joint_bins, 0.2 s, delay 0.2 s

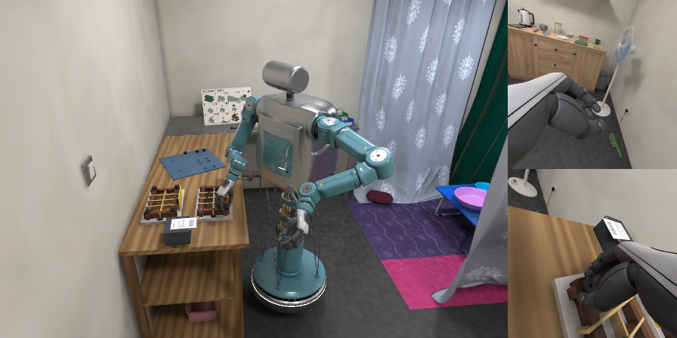R joints 19 23 -52 119 -4 -87 53, 388 -87 63, 0 0 -100, 100 5 0, 28, tips 15 26 124, 24 69 125, 6 68 125. L joints 83 81 -109 122 0 -62 172, 505 423 221, 78 -26 -57, -31 -95 0, 13, tips 15 -33 124, 21 -61 125, 4 -61 125. Torso joints 369. Base. Camera 1194 1092 1020, -57 -68 -47, -76 65 -1

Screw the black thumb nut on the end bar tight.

157 148 112 111 205 169 44 80 128 128 128 128 128 128 128 128 128 128 128 128 128 128 128 128 34 128 128 128 128 128 128 128 128 128 128 128 128 128
